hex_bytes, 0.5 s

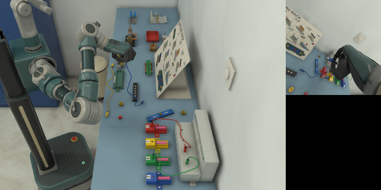R -60 710 953, 30 95 -1, 95 -30 0, 0, tips 18 38 105, 19 57 108, 7 45 63, -10 43 56, -22 42 51. Base. Camera 1040, 1 69 72, 100 -1 0

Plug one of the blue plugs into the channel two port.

80F7FF7FE800800800FFF80080080080080080080080080080080080080080080079E763811
